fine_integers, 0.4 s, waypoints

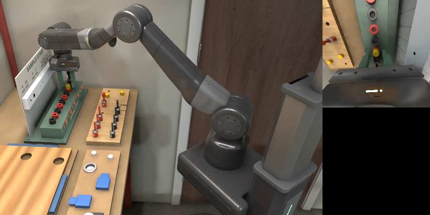R 693 314 948, 0 0 -100, 60 80 0, 36. Camera -431 684 1615, 65 -51 -56, -59 -81 5
69329,31390,94789,9895,29769,3,3638

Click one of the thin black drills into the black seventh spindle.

69179,31360,95648,9929,29785,-7,3638
